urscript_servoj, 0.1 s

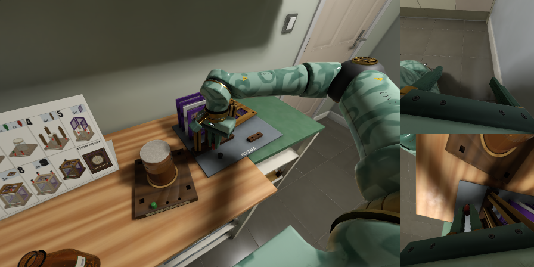R joints 102 53 -100 114 -121 100 -90, 446 -239 955, -1 -1 -100, 86 50 -1, 12. L joints -5 26 -55 40 70 -64 17, -97 336 468, -71 -1 -71, 12 98 -13, 110. Torso joints 311. Base. Head -27 44. Camera 150 -37 1350, 64 -32 -70, -45 -89 0
servoj([1.7869, 0.9196, -1.7514, 1.9874, -2.1199, 1.7504, -1.5723]) # right
rq_move(226) # right
servoj([-0.0881, 0.4464, -0.9553, 0.7014, 1.2202, -1.1121, 0.3012]) # left
rq_move(0) # left
set_torso([0.311])
set_base([0.000, 0.000, 0.0000])
set_head([-0.4649, 0.7725])

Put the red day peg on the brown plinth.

servoj([1.7656, 0.7873, -1.7357, 2.0148, -2.1178, 1.7364, -1.5540]) # right
rq_move(255) # right
